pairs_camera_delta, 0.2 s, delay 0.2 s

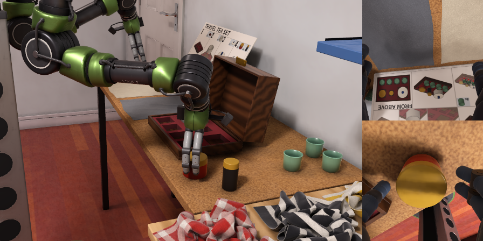R 34 94 1001, -3 94 35, -20 34 -92, 84, tips 0 -51 145, 12 50 147, -12 50 147. L -150 -240 1506, 23 90 37, -10 -35 93, 126, tips 0 75 145, 12 -74 147, -12 -74 147. Base. Camera 1263, 3 -94 -35

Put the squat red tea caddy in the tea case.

R: position x=+0 y=+0 z=+0 grip=-16 thumb thumb_x=+0 thumb_y=+9 thumb_z=+0 index index_x=+0 index_y=-8 index_z=+0 middle middle_x=+0 middle_y=-8 middle_z=+0 | L: position x=+0 y=+0 z=+0
